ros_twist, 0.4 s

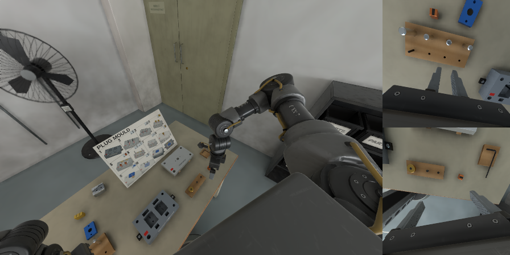R 381 -300 147, 0 1 -100, 72 -69 -1, 110. L 279 304 95, -1 0 -100, 41 -91 0, 24. Base. Camera 124 -38 771, 64 -33 -69, -45 -89 0

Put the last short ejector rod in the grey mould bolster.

right_twist: {linear: {x: 0.000, y: 0.000, z: 0.000}, angular: {x: 0.00, y: 0.00, z: 0.00}}
right_gripper: {position: 0.110}
left_twist: {linear: {x: -0.061, y: 0.208, z: -0.017}, angular: {x: 0.00, y: 0.00, z: 0.00}}
left_gripper: {position: 0.024}
cmd_vel: {linear: {x: 0.000, y: 0.000}, angular: {z: 0.000}}
